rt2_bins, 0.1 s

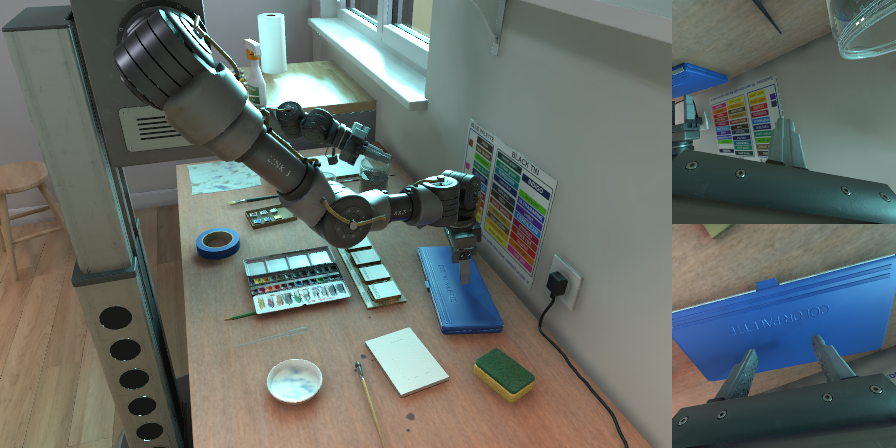R 632 -153 60, 14 -3 -99, 23 97 0, 70. L 591 233 169, 83 -41 -39, 55 75 38, 0. Base. Camera 94 -1004 786, 23 82 -53, 96 -28 0

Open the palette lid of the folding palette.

0 128 127 123 128 128 128 93 128 128 128 128 128 128 255 128 128 128
